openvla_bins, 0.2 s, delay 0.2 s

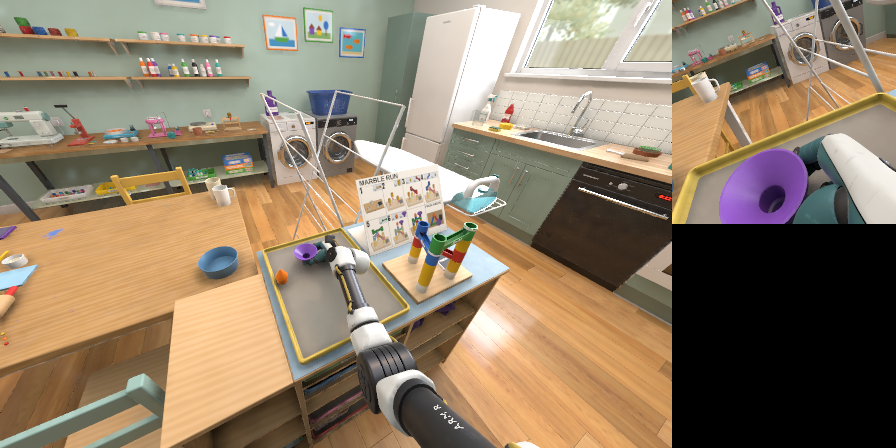R -104 126 830, -83 42 37, 7 -58 81, 30, tips 15 23 124, 23 68 125, 6 68 125, -10 40 60, -21 39 55. Base. Head -14 31. Camera 1417, 2 -81 -58

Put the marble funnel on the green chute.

131 113 117 128 128 128 41 128 128 128 128 128 128 128 128 128 128 128 128 128 128 128 128 128 128 128 128
